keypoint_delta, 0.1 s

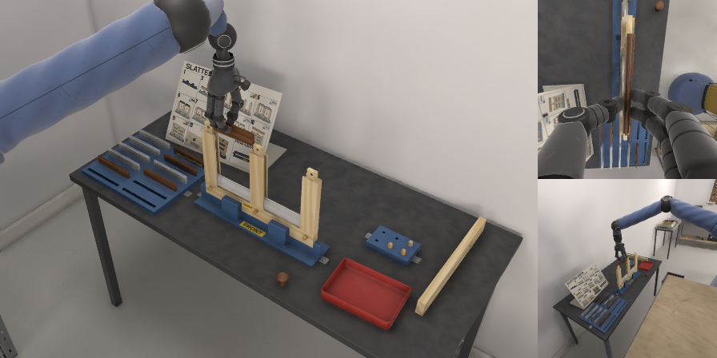R -119 1003 1457, 1 99 -10, -62 -8 -78, 5, tips 0 -15 176, 15 12 178, -15 13 178. Base. Camera 1331, 0 64 77, 100 0 0

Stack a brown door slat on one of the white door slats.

R499511500499499495505500502t500513495i500489496m500490496 B500500500
